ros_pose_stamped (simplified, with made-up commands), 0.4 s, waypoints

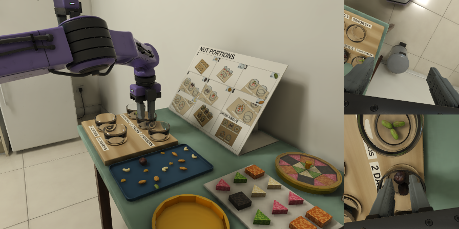R 617 -151 49, 1 0 -100, 99 -16 1, 28. L 492 109 303, 0 0 -100, 0 100 0, 94. Base. Camera 138 -781 413, 63 66 -41, 73 -68 3
right_pose: {position: {x: 0.6170, y: -0.1506, z: 0.0492}, orientation: {x: 0.760, y: 0.649, z: 0.001, w: 0.003}}
right_gripper: {position: 0.0278}
left_pose: {position: {x: 0.4916, y: 0.1090, z: 0.3031}, orientation: {x: 0.000, y: -1.000, z: 0.000, w: 0.000}}
left_gripper: {position: 0.0940}
base: {forward: 0.0000, left: 0.0000, turn_left: 0.000}

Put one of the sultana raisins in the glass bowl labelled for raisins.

right_pose: {position: {x: 0.6171, y: -0.1508, z: 0.0652}, orientation: {x: 0.760, y: 0.649, z: 0.001, w: 0.003}}
base: {forward: 0.0000, left: 0.0000, turn_left: -0.001}
